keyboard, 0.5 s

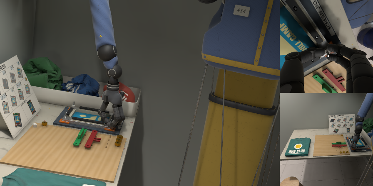R -31 770 2009, 6 100 -4, 75 -7 -66, 5, tips 0 -16 158, 15 12 160, -15 11 160. Camera 803, 4 28 96, 99 -15 0

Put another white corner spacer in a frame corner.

> r23 z10 thumb 0 -8 2 index 0 8 1 middle 0 8 2
